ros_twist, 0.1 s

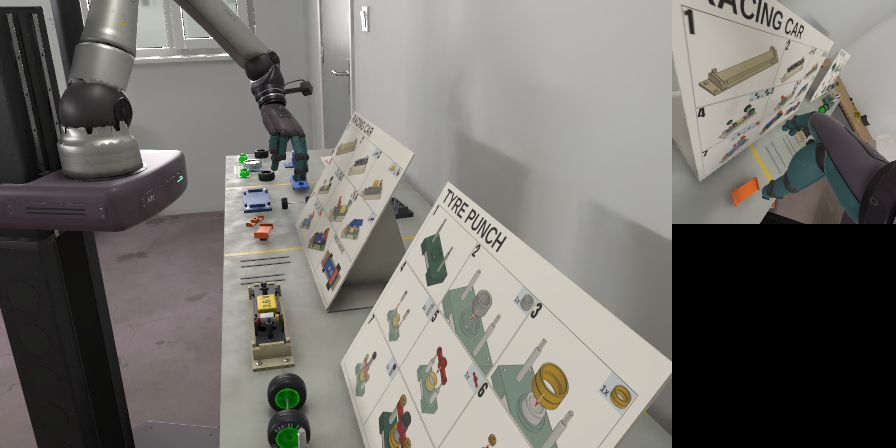R 332 235 164, -12 -12 -99, 70 -72 1, 90, tips 15 -6 125, 24 99 126, 7 100 125, -10 40 66, -22 39 60. Base. Camera 631 -906 482, -16 92 -35, 99 16 -3

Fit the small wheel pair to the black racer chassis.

twist: {linear: {x: -0.035, y: 0.218, z: 0.023}, angular: {x: -0.01, y: 0.07, z: 1.08}}
gripper: {position: 0.090}
thumb: {thumb_x: 0.000, thumb_y: 0.000, thumb_z: 0.000}
index: {index_x: 0.000, index_y: 0.000, index_z: 0.000}
middle: {middle_x: 0.000, middle_y: 0.000, middle_z: 0.000}
ring: {ring_x: 0.000, ring_y: 0.000, ring_z: 0.000}
little: {little_x: 0.000, little_y: 0.000, little_z: 0.000}
cmd_vel: {linear: {x: 0.000, y: 0.000}, angular: {z: 0.00}}
